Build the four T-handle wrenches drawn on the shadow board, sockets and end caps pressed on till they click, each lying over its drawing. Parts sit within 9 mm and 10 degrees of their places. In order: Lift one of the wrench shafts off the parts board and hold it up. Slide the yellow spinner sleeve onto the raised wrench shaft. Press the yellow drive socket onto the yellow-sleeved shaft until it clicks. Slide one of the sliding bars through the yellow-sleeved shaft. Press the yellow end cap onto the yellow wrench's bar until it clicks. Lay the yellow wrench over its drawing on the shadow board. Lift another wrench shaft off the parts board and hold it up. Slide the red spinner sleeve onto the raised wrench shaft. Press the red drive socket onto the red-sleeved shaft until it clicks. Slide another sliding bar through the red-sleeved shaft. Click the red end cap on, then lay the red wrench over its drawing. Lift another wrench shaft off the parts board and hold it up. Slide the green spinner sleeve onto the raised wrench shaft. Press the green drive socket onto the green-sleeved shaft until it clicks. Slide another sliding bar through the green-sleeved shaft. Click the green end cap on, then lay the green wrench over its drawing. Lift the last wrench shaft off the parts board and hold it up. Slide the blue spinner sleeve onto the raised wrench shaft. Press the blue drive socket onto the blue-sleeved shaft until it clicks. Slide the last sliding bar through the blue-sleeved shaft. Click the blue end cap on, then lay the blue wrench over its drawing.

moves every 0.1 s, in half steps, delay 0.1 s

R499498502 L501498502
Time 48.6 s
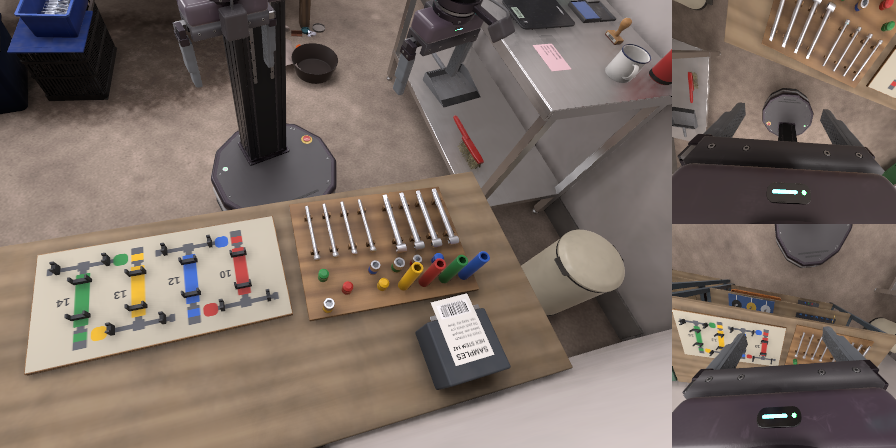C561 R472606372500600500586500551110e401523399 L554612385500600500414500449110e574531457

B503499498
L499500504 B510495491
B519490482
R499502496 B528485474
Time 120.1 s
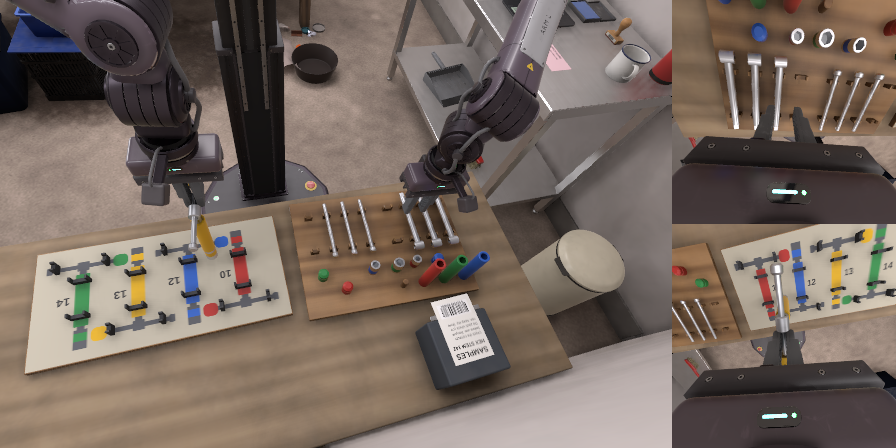C561 R459630325500600500403500477007e398521335 L561661347496600499403496478026e597569410

R438498493500432500500e440526518 L501524504501500496500
R438498493500432500500e441530521 L499514504
R438500493500432500500e445522524
R438500493498432500500e443522529
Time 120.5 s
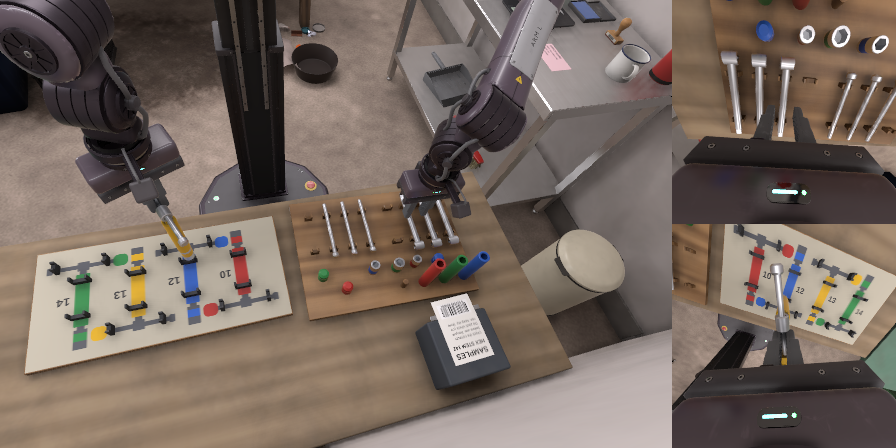C561 R447631323500600501422501437007e383527340 L562665348500600500403500478026e595571408

R438498493498430500500e449520531
R437498495500432502500e460508529
R440498494500432500500e457510533
R442500492500434500500e457522533
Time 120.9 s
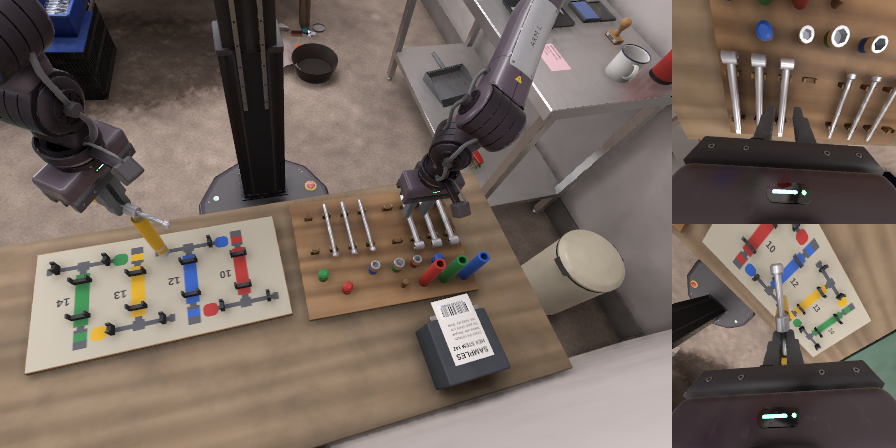C561 R431631321500600500470500404007e371530347 L562665348500600500403500478026e595571409

R444500493498438500500e465512533
R451500496500446500500e473508526
R462498497500456500500e481504520
R473498500500470500500
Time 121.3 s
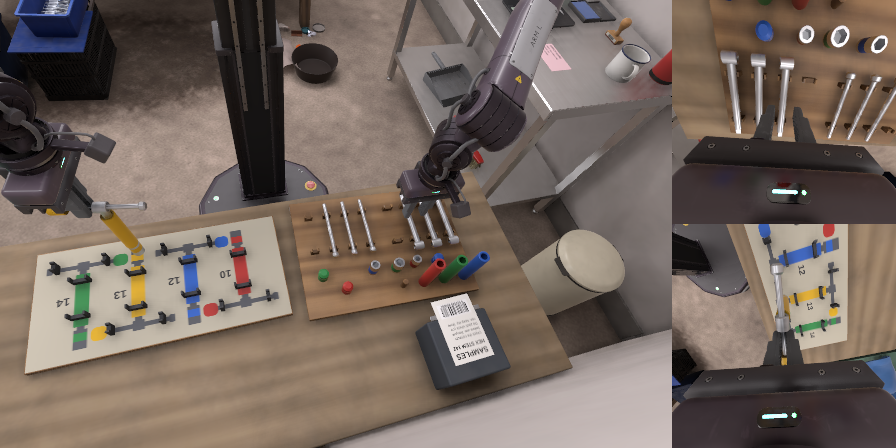C561 R420632319500600500514500401007e363534354 L561665348500600500403500478026e595571409

R485496501500480500500
R494496501
hold
hold
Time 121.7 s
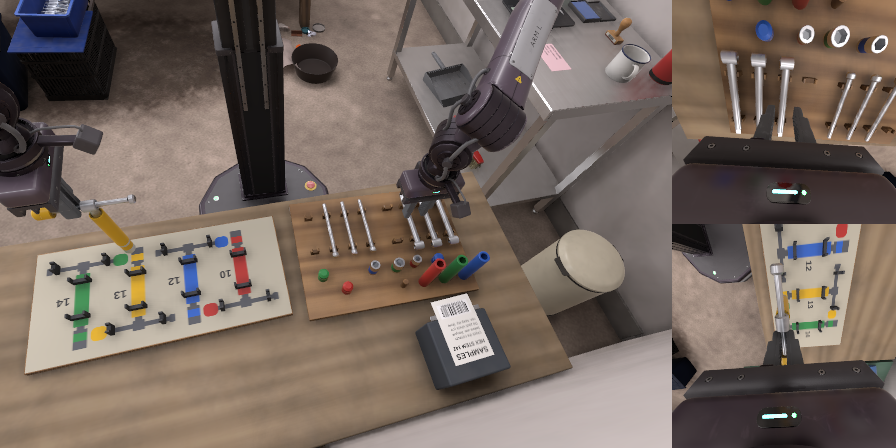C561 R417632319500600500526500404007e360534357 L561665348500600500403500478026e595571408

hold
hold
hold
R503496503 L501500502
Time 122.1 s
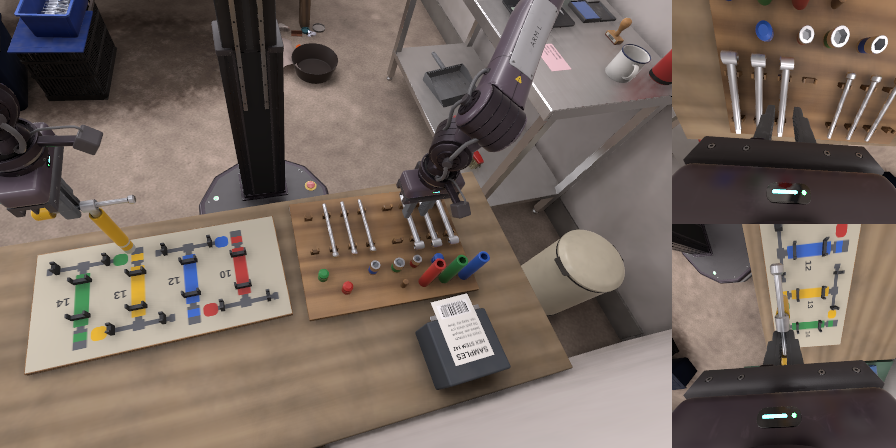C561 R417632319500600500526500403007e360534357 L561665348500600500403500478026e595571408

R503494503
hold
hold
hold
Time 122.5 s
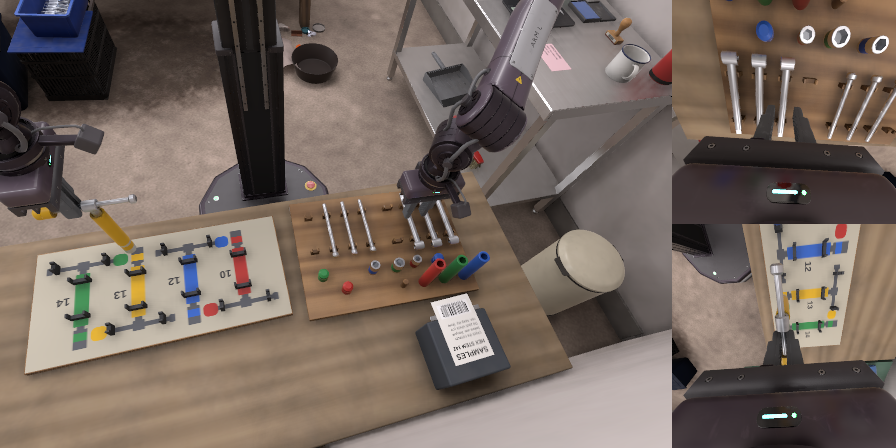C561 R417631319500600500526500403007e361534357 L562665348500600500403500478026e595571409

R502514500498498500500 L502514500500502500500
R505528497e505520489 L502532500
R507532487 L502536500
R507526479 L500532502
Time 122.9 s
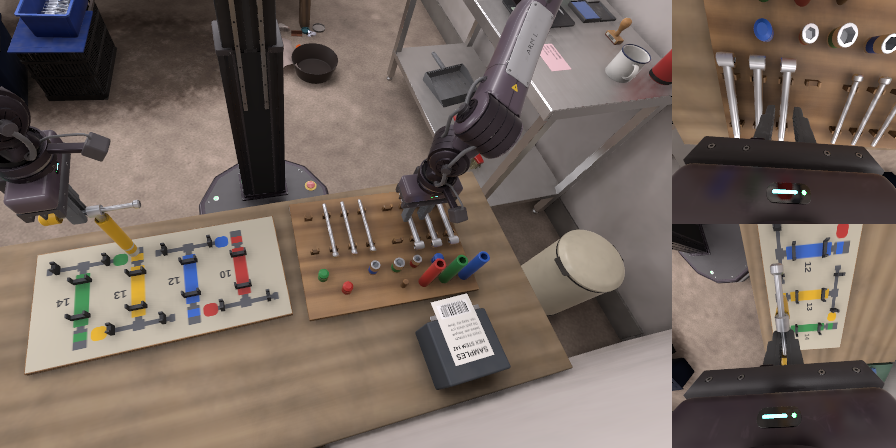C561 R418636318500600500527500404007e361536356 L562670347500600500402500479026e595573408

R509514471e518514478 L500524502
R510506467 L501516502500500498474
R510500465 L501508502e496498491
R511498462 L499504504
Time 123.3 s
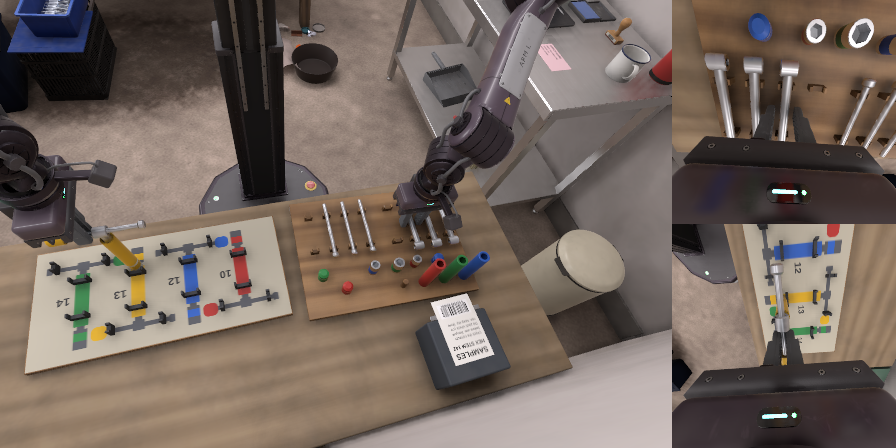C561 R420640311500600500527500404007e365539351 L562675347501600501402501479026e593575407

R511500464 L500502502
R510504465
R511506464
R511510464
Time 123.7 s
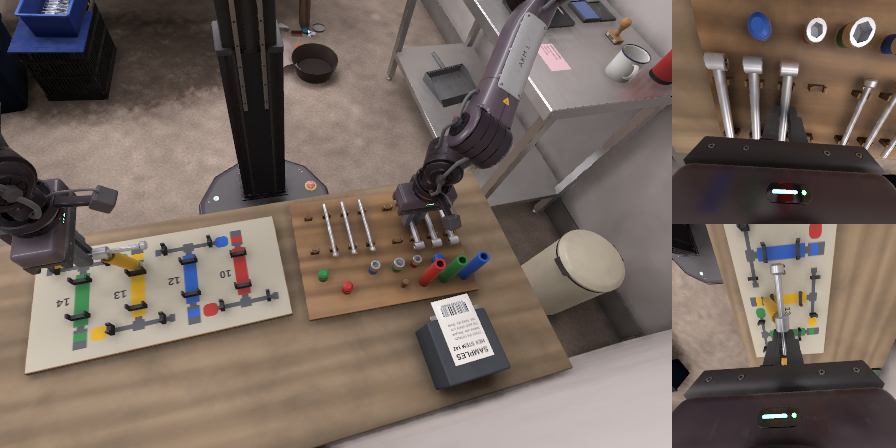C561 R422641302500600500527500404007e371538346 L562675347501600500402501479011e593575407

R510514467
R510516469
R507520471
R506526477
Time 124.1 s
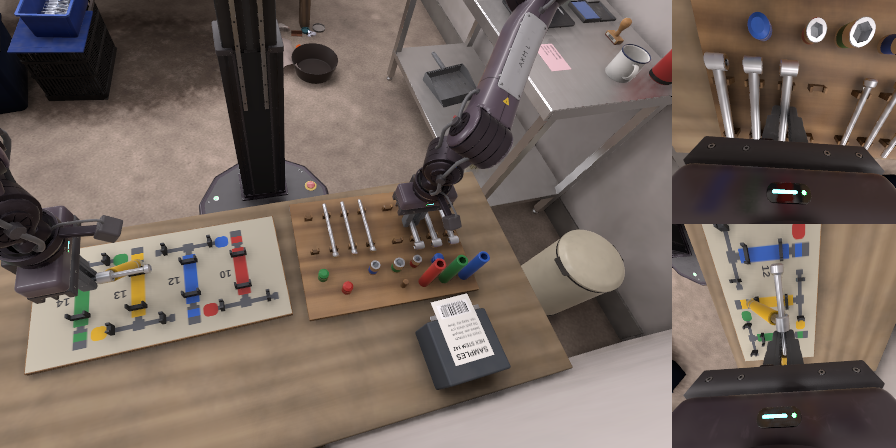C561 R425644295500600500527500404007e377540341 L562675347501600500402501479011e593575407

R504532484
R503536488
R501538494
R500536498
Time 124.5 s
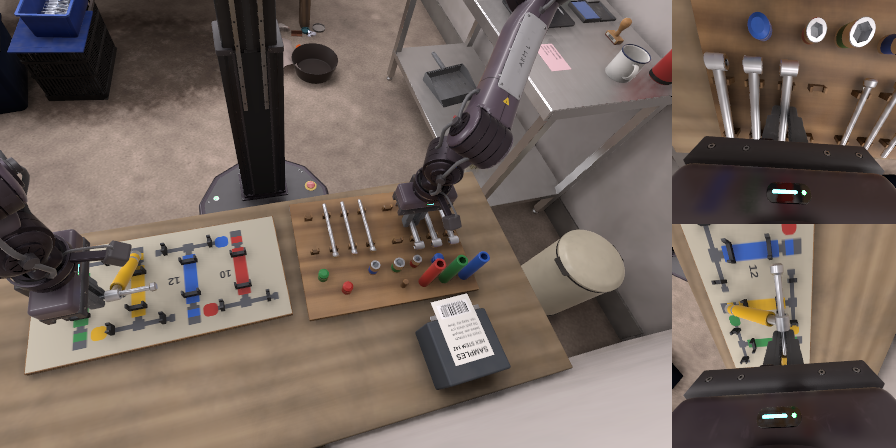C561 R426652290500600500527500404007e382543337 L562675347501600500402501479011e593575407

R500536498
R501538496
R501536494
R502532492
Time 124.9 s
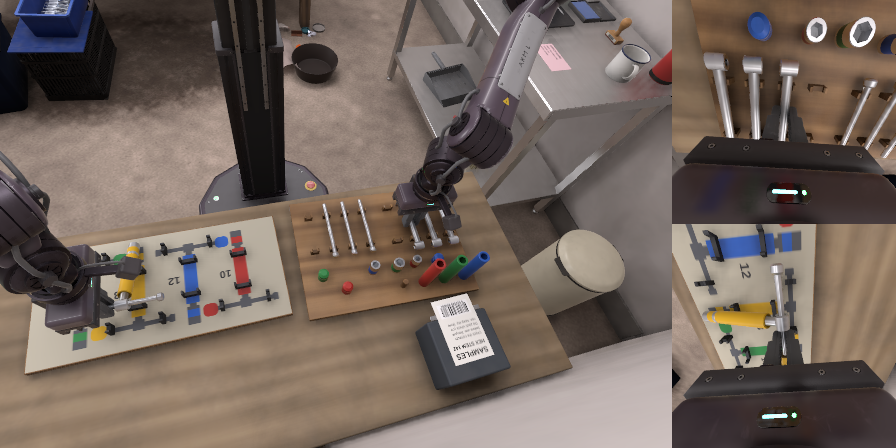C561 R426660289500600500527500404007e385548336 L562675347501600500402501479011e593575407

R505528489
R505526489
R504522491
R501520494
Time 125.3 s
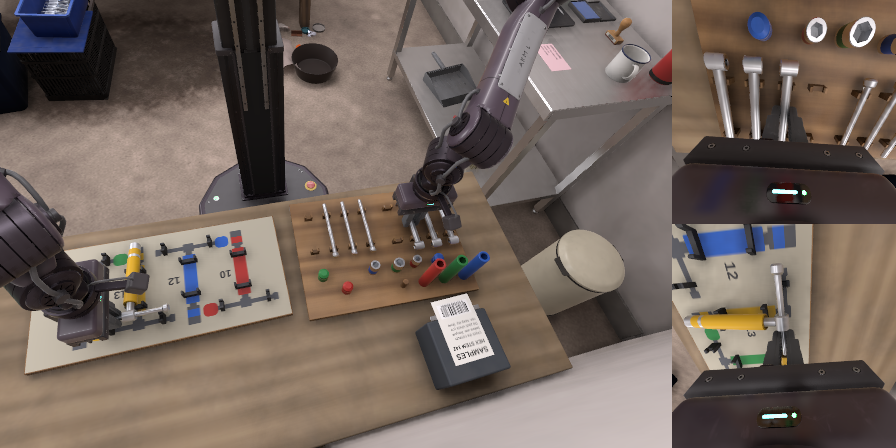C561 R427668286500600500527500404007e390552334 L562675347501600500402501479011e593575407

R501516496
R500514498
R500510500
R500508502500500500512
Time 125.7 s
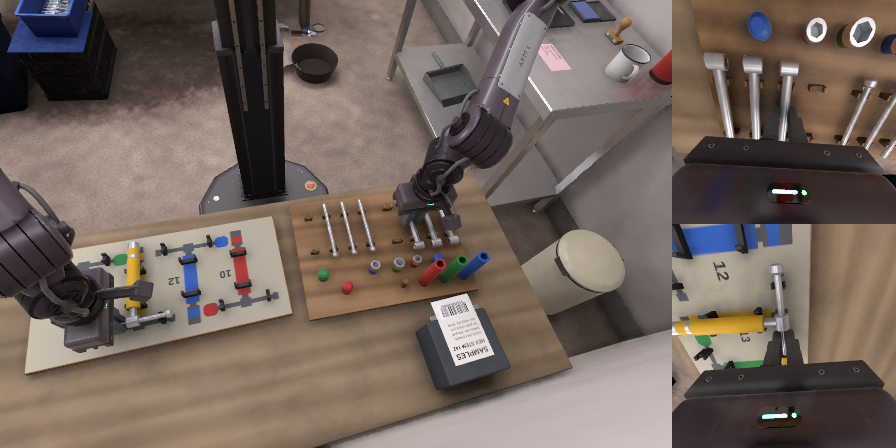C561 R427672285500600500527500404007e393555333 L562675347501600500402501479011e593575407

hold
hold
hold
hold
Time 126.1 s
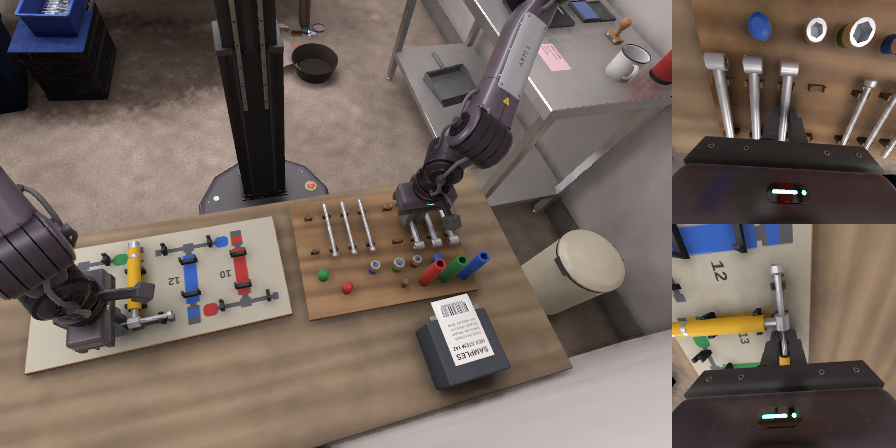C561 R427673285500600500527500404018e393556333 L562675347501600500402501479011e593575407

hold
hold
hold
hold
hold
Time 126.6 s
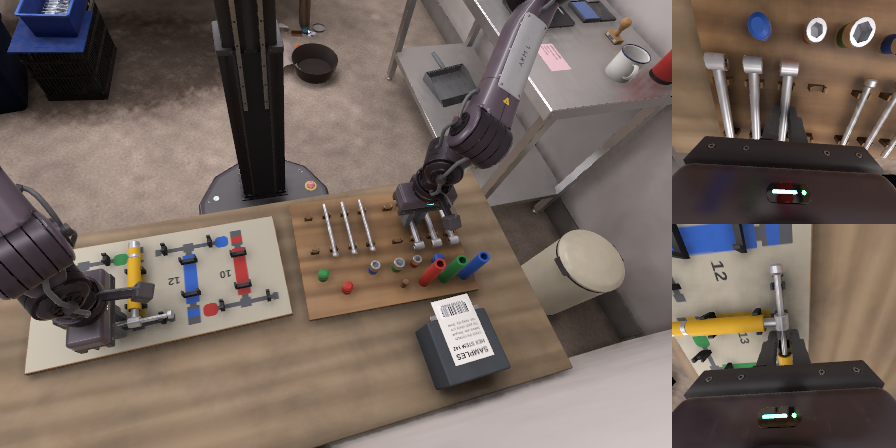C561 R427673285500600500527500404019e393556333 L562675347501600500402501479011e593575407

R498500501
hold
hold
hold
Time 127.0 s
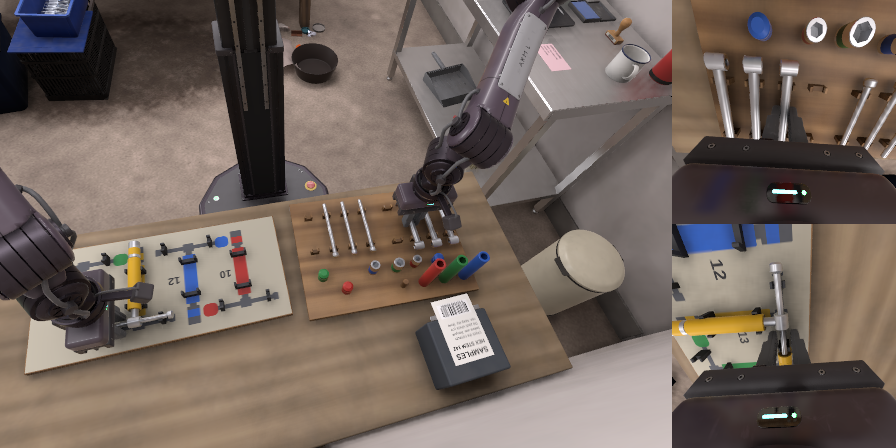C561 R427673285500600500527500404019e393556333 L562675347501600500402501479011e593575407

R500474502 L498480501500502500500
R501448502 L494456501500506500500
R506434508505504495500 L483446496500520502500
R514434518515510491500 L467448492500534500500
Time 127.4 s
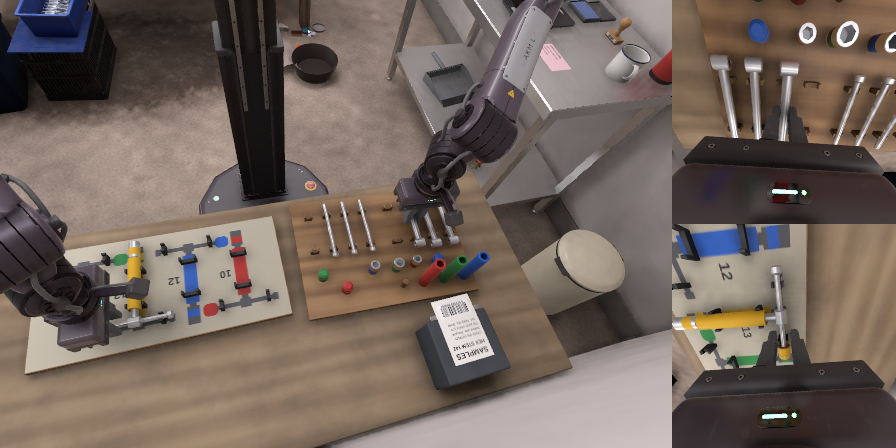C561 R428666285500600500527500404019e391553333 L561670347501600500402501483011e594573407

R530446530527518484500 L454448487500546500500e493482463
R543464541539526476515 L448450485500556500500e491466451
R552470548545530474500 L447450483500558500500e489452442
R556468549548530473500 L447450483500558500500e484448438
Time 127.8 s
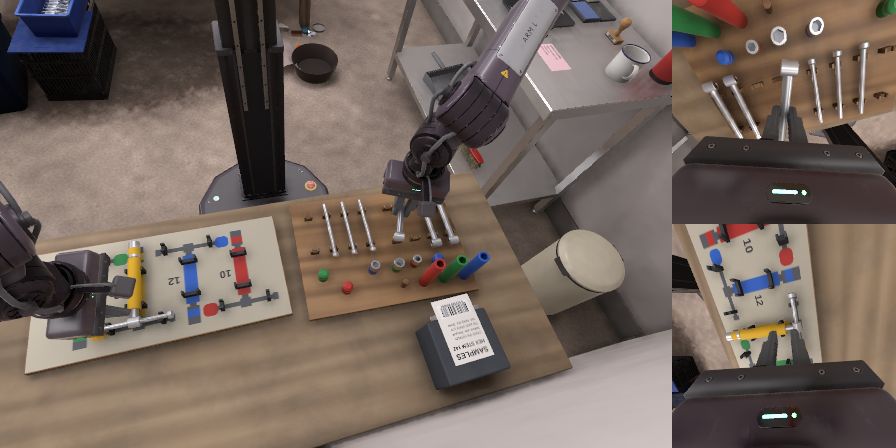C561 R434656291513597518515516402019e390550334 L553660344500600500401500515011e593568401

R556466549548532471500 L446450485500558500500e480444439
R556466549548532471500 L446450487500558500500e475436440
R555464546548532473500 L446450487500556500500e471438443
R555462546546532472500e513528499 L446450485500556500500e466440446
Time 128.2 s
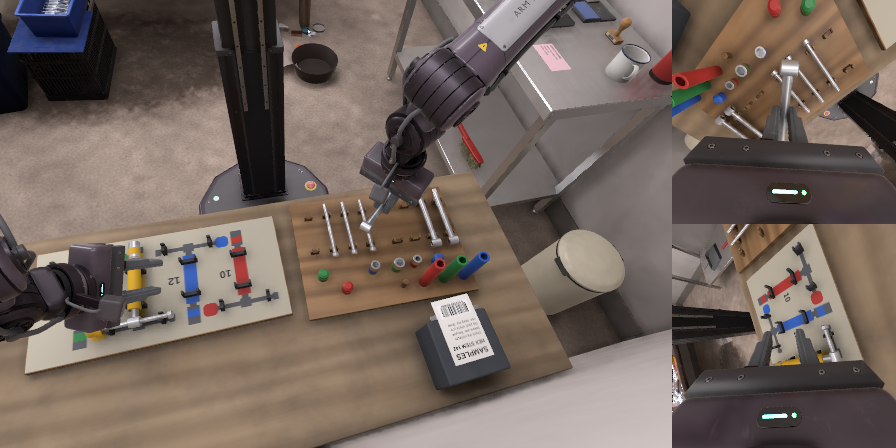C561 R446649301540580545499549413034e394555333 L541649340500600500417500556011e590555388

R557462545546530470500e501526504 L448450485500558500500e462446452
R555462544548530471500 L448450485500558500500e461456458
R555462544548532473500 L450454486502554500500e462454462
R554460540548532473500 L450456486500548500500e456452462
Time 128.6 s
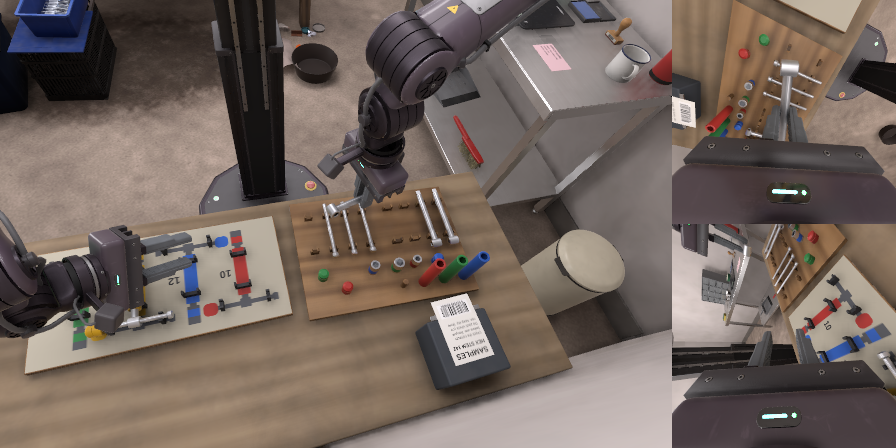C561 R460640311569545556495581442034e393562334 L528637336501600500454500589011e583543379

R554460540548532471500 L449464488500534500500e455452466
R555460538548532471500 L449472490500520500500e452462468
R551460535546532472500e457586574 L459478492e464480477
R552462533546532472500e458584587 L474486496
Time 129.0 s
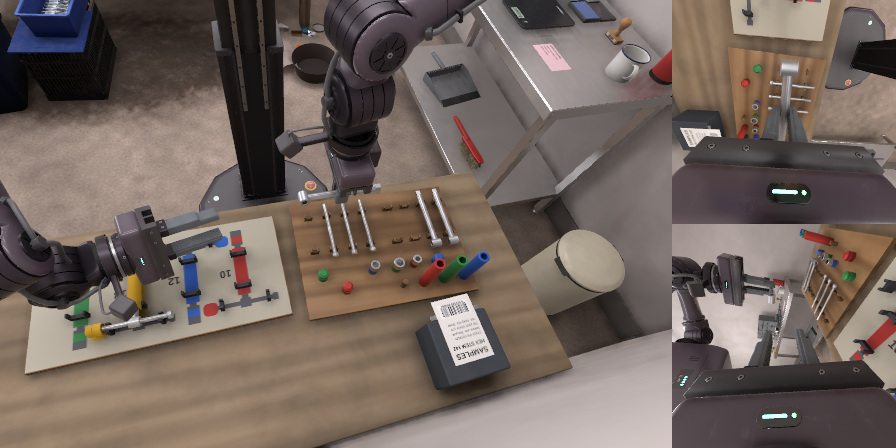C561 R472632319588508547504597476034e384578345 L516630333501600500476500597011e573533371

R552464531542530473500 L488494499500500502500
R553470527536526478500
R558484522524516487500
R561498519510508494500
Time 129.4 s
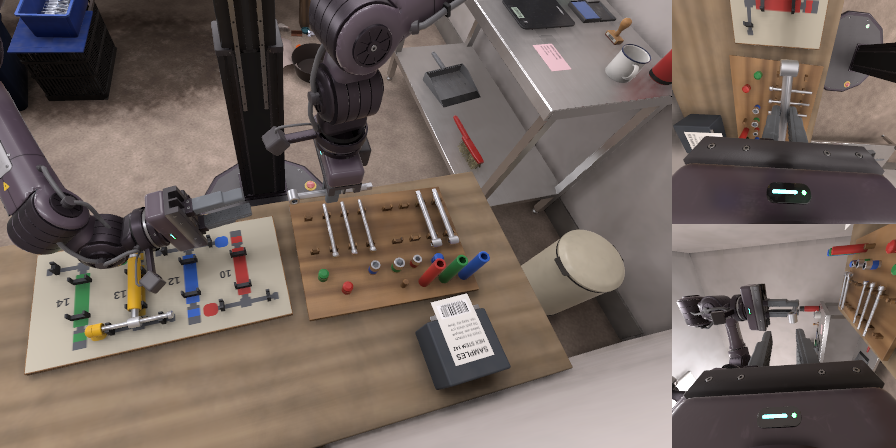C561 R483625325594481527519598503034e378596364 L514629332500600500476500597011e570532369

R551504512503504497500
R533506510
R515502508
hold
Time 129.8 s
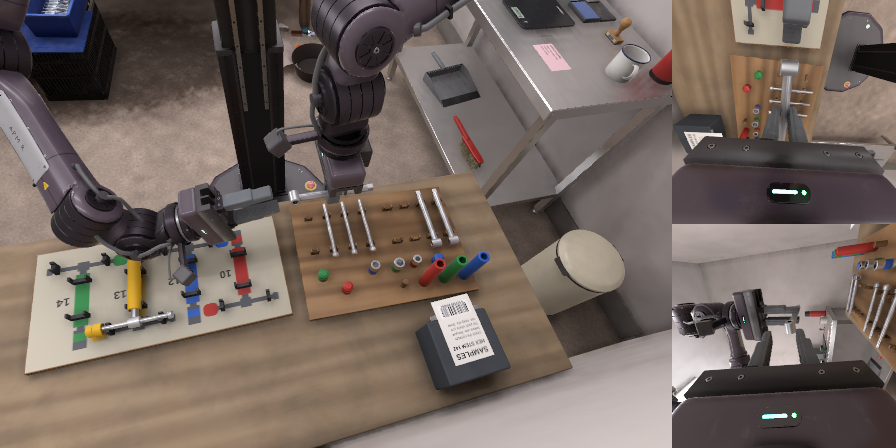C561 R492626327595478524522598505034e383602368 L514630332500600500476500597011e570532369

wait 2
L501498502
hold
R501498502 L501498502
R501498502 L503498503
